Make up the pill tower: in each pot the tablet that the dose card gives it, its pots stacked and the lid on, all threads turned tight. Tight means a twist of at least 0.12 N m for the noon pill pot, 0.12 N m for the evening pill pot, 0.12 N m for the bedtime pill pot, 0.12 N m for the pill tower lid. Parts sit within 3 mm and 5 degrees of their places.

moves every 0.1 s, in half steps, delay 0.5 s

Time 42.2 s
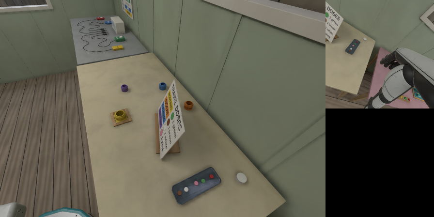C546 R475580222500600500596500528136t521485675i530648677m506649678r482650673l460647646e345518233

hold
B503502501
B511507505
B521514510
B531521514
B540527518
B546532521
B550535523
B551536523
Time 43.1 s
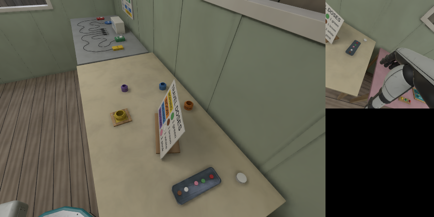C546 R477580225500600500596500529136t521484675i530648677m506649678r482650673l460647646e347518235

B552536524
B548533522
B543529520
R497498497 B537525517
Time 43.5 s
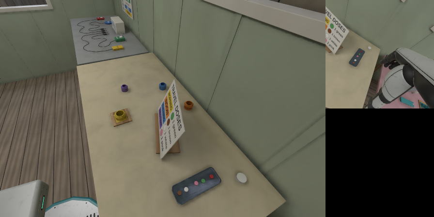C546 R491580250500600500594500534136t521484675i530648677m506649678r482650673l460647646e359518250

B529520513
B518513509
B508505504
hold
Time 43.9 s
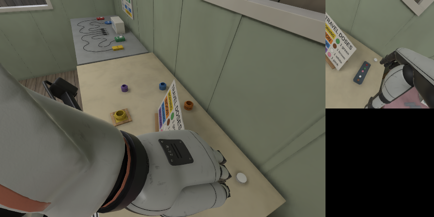C546 R507580284499600499591501541136t521484675i530648677m506649678r482650673l460647646e377518277

hold
hold
hold
Rm500499500
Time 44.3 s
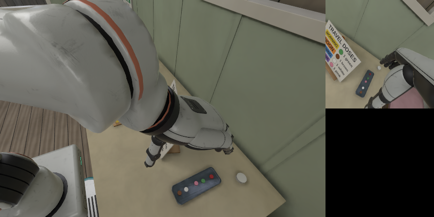C546 R512580297499600499590501544136t521484675i530648677m506649678r482650673l460647646e382518285

Ri498500500m500483501r500491501l500499501
Ri495500500m500439481r500454496l502475509
Ri493500499m502420447r502415462l507431500
Ri494500499m503442438r503427433l510414462
Rm502478457r503465432l506444435
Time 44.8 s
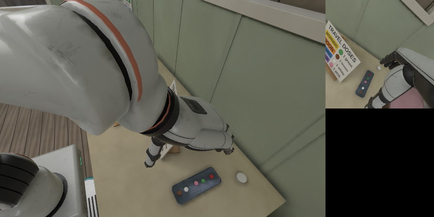C546 R512580296500600500590501544136t521485675i530648677m506649678r482650673l460647646e382518286

Rr501494463l502484445
Rm501499492r501499489l501500479
Rm501500494r500500497l501500497
Rr500500498l501500497
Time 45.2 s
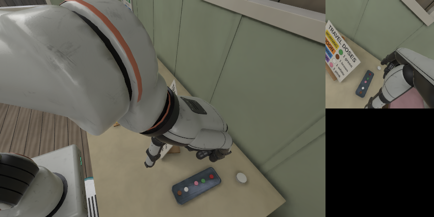C546 R512580296499600500590501544104t521484675i524648676m507571639r484574649l465591652e382518286

Rl500501496
hold
hold
hold
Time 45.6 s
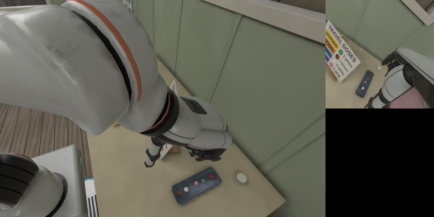C546 R512580296500600500590500544099t521484675i521648676m509561607r486557596l470554589e382518286

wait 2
R500502500i500498501
R507512500500496500500t500506501i500487502
R516528501500490500500t500511502i500481502
R528552501500482500500t500512501
R538570502502478499500t500512500i500489500
R544584502502474499500t500510500i500488500
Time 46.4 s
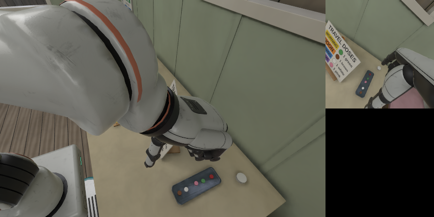C546 R512580297500600500590500544099t521484675i521648676m509562606r486557594l469555585e382518286

R547592503500472497500t500511500i500488500
R548596502499472498500t500511500i500489497
R548596502500472500500t500510500i500488489
R547596503502472499500t499510500i501488481
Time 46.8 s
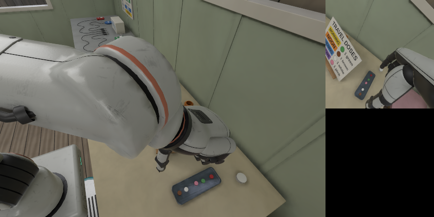C546 R517588297499600499585501553077t522497677i522629678m509562606r486557594l469555585e388517285

R547596503502472496500t500509497i502489483
R547596503500472497500t500509491i502490491
R544596502500472497500t501510483i501490498
R541588502500476497500t501510481i501490499
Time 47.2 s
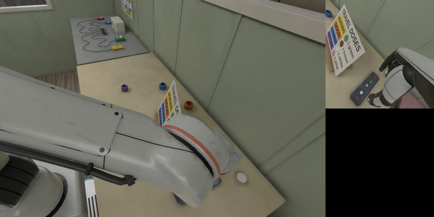C546 R527609298499600499572502570055t522511677i522612676m509562606r486557594l469555585e406517283

R534572502500480497500t502511487i501494499
R524552502500484497500t502510495i501496500
R516532501500490497500t501508499
R506514501t500505500i500498500
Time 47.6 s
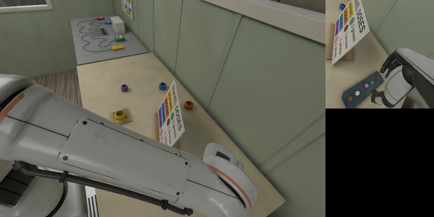C546 R538630299499600499555501584034t522524671i524596657m509561606r486557594l469555585e428522280

R500502500t500503500
R497498500t501503500
Rt500504500
Rt500501499i500498499
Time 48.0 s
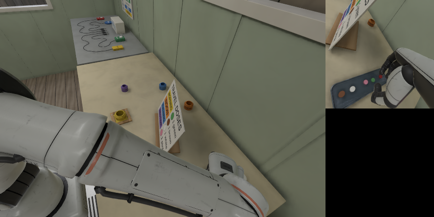C546 R545645299499600499542501591016t524538655i525588657m509561606r486557594l469555585e445531278

Rt501504498i501495498m500500497r500500498l501500497
Rt500500499i500499500m499500500r501500500l501500499
R496496501t500504499i500497499m500500498r500500498l501500498
Rt499500501i499503501m500501502r500500501l500500501
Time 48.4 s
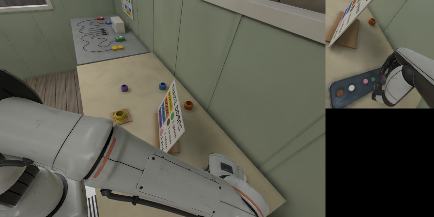C546 R545646299500600499541501591009t524544655i525587657m509561606r486557594l469555585e446532278

Rt500500501
hold
hold
R498502501
R497508502
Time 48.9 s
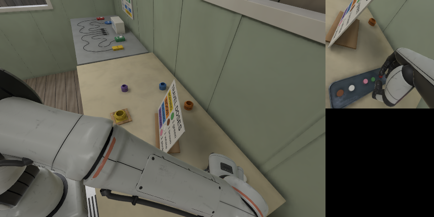C546 R545646299500600499541501591005t524547653i525584656m509561604r486557592l470555583e446532278

R495518506
R495524506
R495528506
R495526504t500503500i500497500
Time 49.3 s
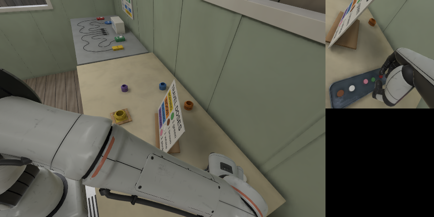C546 R545646299500600499541501591007t524546654i525587657m509562606r486557593l470555584e446532278

R498520501t500505500i501495500
R497512500
R497504500t500503500i501495500
Rt500497501i499500500
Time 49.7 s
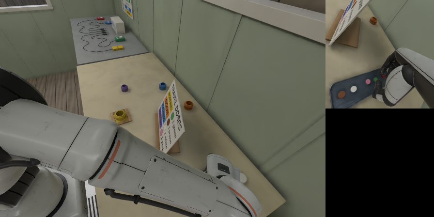C546 R544651300500600499541501591007t524546654i525587657m509562606r486557593l470555584e447533278

Rt500499500i500498499m500500499r500500499
Rt500502499i500497498m500500496r500501497l501501497
Rm500499495r500500496
Rt501504499i501497499m500500495r500500496l501501496
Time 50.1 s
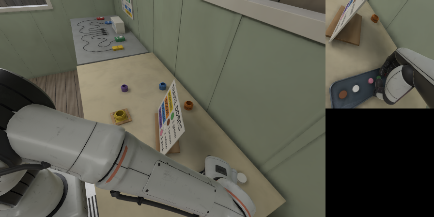C546 R544655301500600499541501591001t524551654i526583657m509562606r486557593l470555584e449534278

Rm500500495r500500496l500500497
R500496500m500500496r500501496l500500497
R500494500t500503499i500496499m500500497l500501497
R497492500r499502498
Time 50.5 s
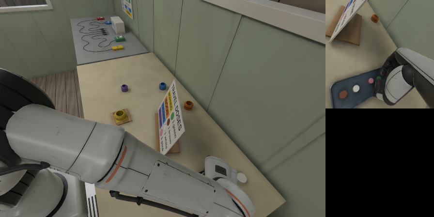C546 R544655301500600499541501591001t524550654i526582656m509562603r486557591l470556583e449534278

R497488500t500504498m500501498r499501498
R497476500t501505498i501495498m500501498r499501498l500500498
R494462502500502500500t501506498m500501497r500501497l500501498
R482442509500506500500i501494497m500500496r500501497l500501497
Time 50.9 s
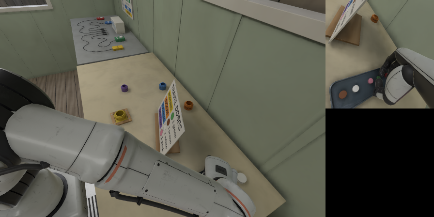C546 R544654301500600499541501591000t525551654i526581656m509562596r486558586l470557578e449534278

R468426514500510500500
R457412519500514500500t501506497m500501497r500502498l501501498
R452404523501518502500
R452402526501518502500
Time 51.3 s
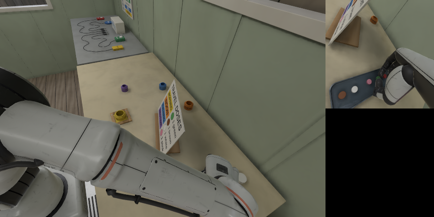C546 R544651301500600499541500591000t524551655i526581657m509563594r486559584l469558576e448533278

R452404526501518502500
R452402526500518503500
R450400527500518503500
R449404528501520502500
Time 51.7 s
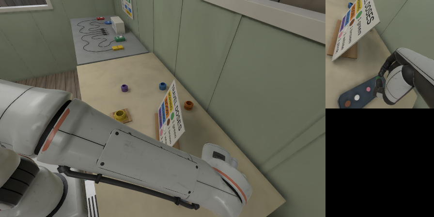C546 R537634304501600500550500587000t525551655i526581657m509564590r486561581l469559573e435525281

R445412530501522502500
R432436540500526503500
R422468550500530503500
R420498554500532500500
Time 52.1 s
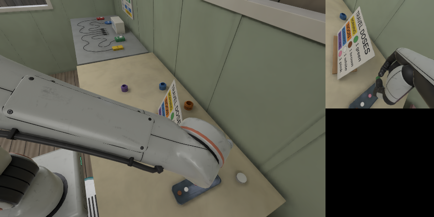C546 R525610311501600500563500578000t525551655i526581657m509564589r486561580l469560573e409517284

R427518549500532500500
R433530547501528502500
R439532545501526502500
R440534544501526502500
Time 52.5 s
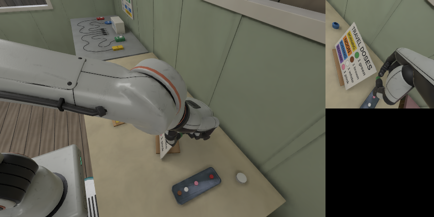C546 R511597319500600500577500563000t525551655i526581657m509564589r486561580l469560573e387517284

R445532543501524502500
R448532544501524502500
R448534544501524502500
R446536545500524503500
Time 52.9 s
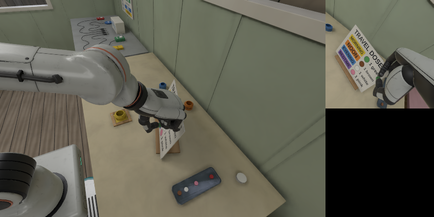C546 R496603329501600500590500544000t525551655i526581657m509564589r486561580l469560573e372520276

R444538549500526503500
R443540554501528502500
R440544560501530502500
R436548562501532502500
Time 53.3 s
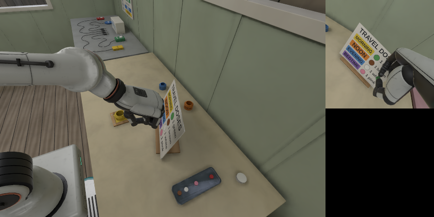C546 R484610339501600500596499527000t525551655i526581657m509564589r486561580l469560573e371522267

R433552567500534503500
R433554571501534504500
R435556573501534504500
R437554569501532504500
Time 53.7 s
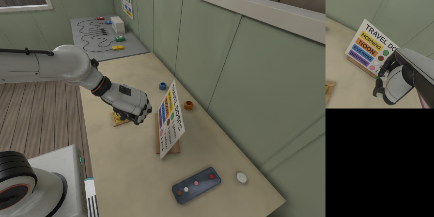C546 R473617349501600500600499509000t525551655i526581657m509564589r486561580l469560573e378521263

R443550564501530504500
R455542553501526504500
R469530538502518506500
R479518523502510506500
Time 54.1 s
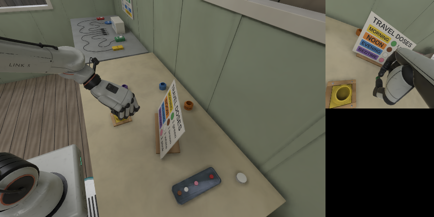C546 R457630365502600500598498480000t525551655i526581657m509564589r486561580l469560573e395517280

R492508509501506504500
hold
R502498499
hold
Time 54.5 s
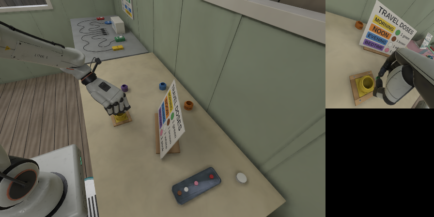C546 R446639378502600499592498461000t525551655i526580657m509564589r486561580l469560573e399518300

hold
hold
R502500496
hold
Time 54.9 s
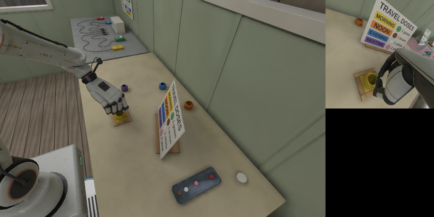C546 R445640379500600499591499459000t525551655i526580657m509564589r486561580l469560573e399519303

hold
hold
R503502500
R504506502
R507514502
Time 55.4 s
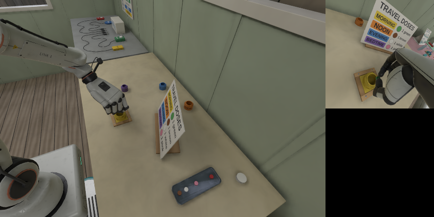C546 R445640379500600499591500459000t525551655i526580657m509564589r486561580l469560573e400518303

R508520504
R507522502
R504518502
R502514499
R502510499t501505498i501496498r500500499
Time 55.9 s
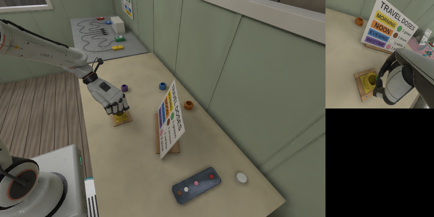C546 R446641379500600499591500459000t525551655i526580657m509564589r486561580l469560573e400519304

R500504497t500502499i500499499
Rt500499500i500501500r500500501
Rt500498500r500500501
Rt500497500i500502500
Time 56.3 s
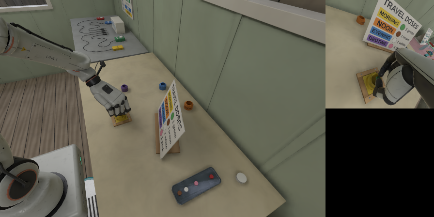C546 R447646380500600499591500459000t525551655i526580657m509564589r486561580l469560573e401520308

Rt500496500i499506500m500498506r500499502l500500503
Rm500497510r499500505l500499505
Rm500498511r500497508l500498505
Rm499500508r500500505l502496506
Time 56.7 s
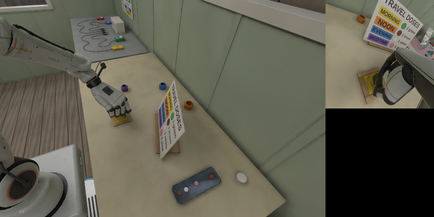C546 R447647380500600499591500459000t525551655i526581656m509564589r486561580l469560573e401520308

Rm499500503r500500503l501497505
Rm500500503r500500503l501498504
Rm500501503
Rr500499502l500500502
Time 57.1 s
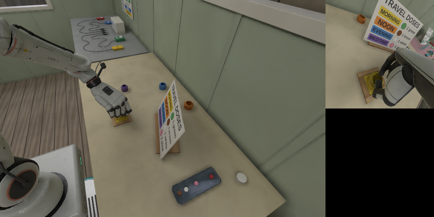C546 R447647380500600499591500459006t524547655i525587657m509561597r486560585l469559577e401520308

R500494497r500499502
R498486497m500500501l500501501
R495478494r500499502
R491476492
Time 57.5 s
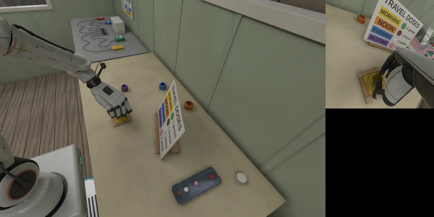C546 R447647380500600499591500459007t524546655i525588657m509561603r486559591l470555583e401520308

R492486493
R498494497
hold
hold
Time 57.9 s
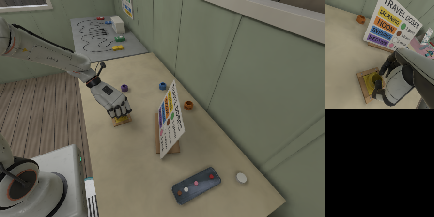C546 R447645380500600500591500459007t524546655i525588657m509562605r486558593l470555584e400519306

R511496487
R520492473
R534486452500502500500
R546482438502504499500
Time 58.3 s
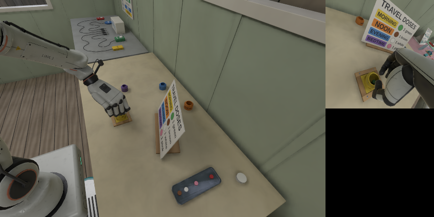C546 R446642379500600500591500459007t524546655i525588657m509562605r486557594l470556584e400519304

R557478426502504499500
R563478416499506498500
R566478414499506498500
R564480418499504498500
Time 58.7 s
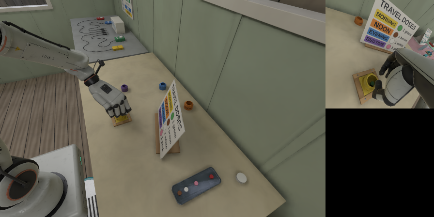C546 R449641375500600499591500459007t524546655i525588657m509562605r486557594l470556584e400518300

R565480413499506498500
R564480415498506497500
R564482415498506497500
R564486415498506497500
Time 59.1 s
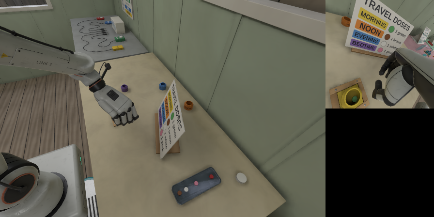C546 R461637359499600500590501456007t524546655i525588657m509562605r486557594l470556584e398517286

R566488414
R564494415496506495500
R564508415
R564522415498506497500
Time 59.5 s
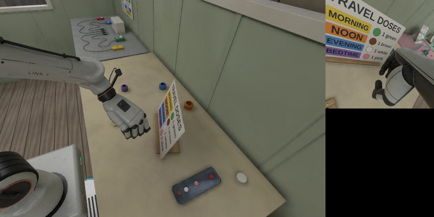C546 R475633341498600501588502453007t524546655i525588657m509562605r486557594l470556584e392517278

R563530416498506497500
R563532416496506495500
R561532418496506495500
R561532420498506497500
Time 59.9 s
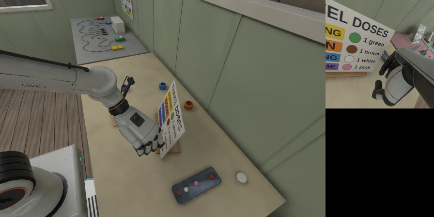C546 R488631325499600501587502450007t524546655i525588657m509562605r486557594l470556584e388517278

R557530428
R548526437496504495500
R534518455496504495500
R520512470
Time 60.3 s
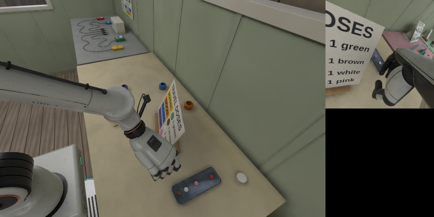C546 R503638306498600501585502447007t524546655i525588657m509562605r486557594l470556584e396517284

R509506486
hold
hold
hold
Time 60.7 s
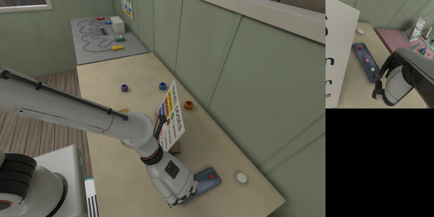C546 R514644292498600501583502445007t524546655i525588657m509562605r486557594l470556584e404517286

hold
hold
hold
hold
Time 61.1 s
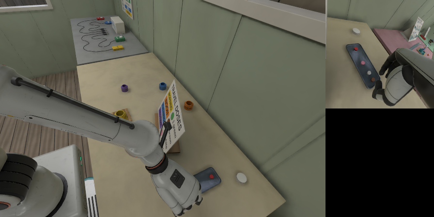C546 R517646288500600500583500444007t524546655i525588657m509562605r486557594l470556584e407517287

hold
R501504502
R504510502
R506520501
R506526501
R506528501
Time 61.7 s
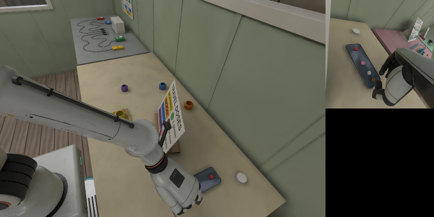C546 R517646288500600500583500444007t524546655i525588657m509562605r486557594l470556584e407517287

R504526502t500503500i500497500
R503518500t500505500i501495500
R499512498i501495500
Rt500503500i501495500
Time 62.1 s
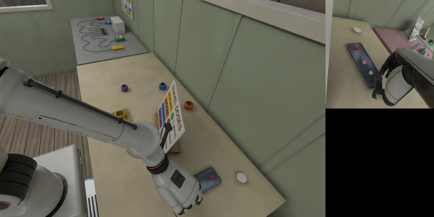C546 R518650289500600500583500444007t524546655i525588657m509562605r486557594l470556584e411518288

Rt500503500i500495500
Rt500500499i500499499r500500499
Rt500502498i500497498m500500497r500500497l501500498
Rm500499495r500500496l501500496
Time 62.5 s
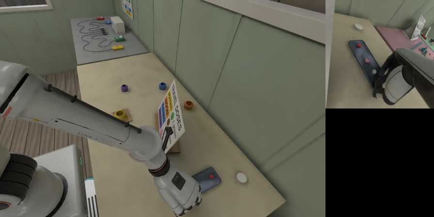C546 R519654289500600500583500444002t525550655i526584657m509562605r486557594l470556584e415519288

R500500500t500503499i500496499r500500496
Rm500500495r500500496l500500496
R500498500t501504498i501496498m500500495r500500496l500501496
R500496500t501505498i501495498m500500496r500501496
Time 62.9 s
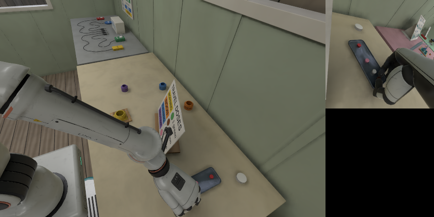C546 R519654289500600500583500444000t524551654i526582657m509562605r486557593l470556584e415519288

R500492500i501496498m500500496r499501496l501501497
R499488498t500503499i500497499m500501497l500501497
R497476500m500502498r499502498l500501499
R500466500m500501500r500502500
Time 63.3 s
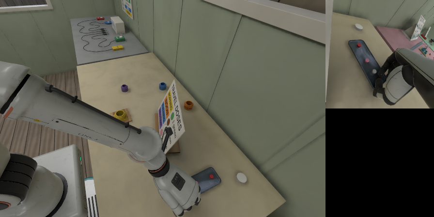C546 R519654289500600500583500444000t524551654i526581657m509561598r486557587l470556578e415519288

R507462502
R517462510
R547468527
R574478543
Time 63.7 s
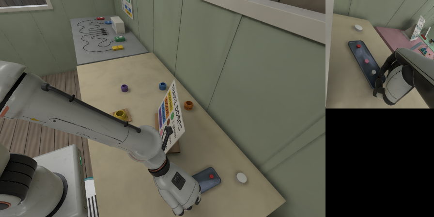C546 R519652289500600500583500444000t524551655i526581657m509562593r486558583l469558575e413518288

R585484554
R587482560t501504498i501496498m500500499r500500499
R584484563t501505498m500501498r499501498l500501499
R581486567502502499500i501495498m500501497r499501497l500501498
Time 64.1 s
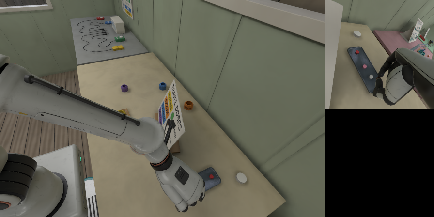C546 R524644292501600500583499444000t524551655i526581657m509562594r486559584l469558576e412518288

R573488573t501506497i501494497m500501497l500501498
R567488577r500501498l500500498
R562490584500500497500r500501498
R552492588500502497500m500500499l501500499
